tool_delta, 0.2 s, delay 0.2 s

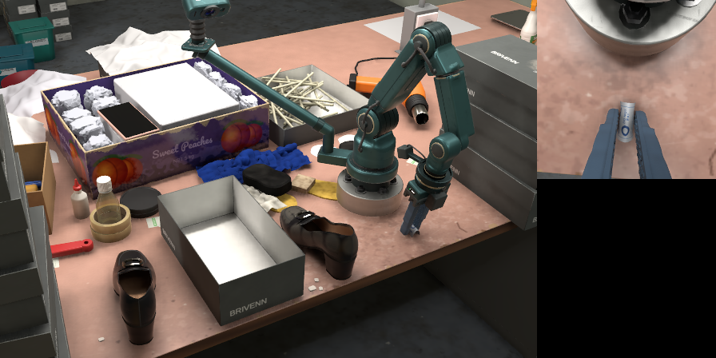R 308 836 1092, -12 97 21, 87 0 48, 18. Camera 850, 0 55 84, 100 -1 0

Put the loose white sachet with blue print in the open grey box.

R500500500500500500491
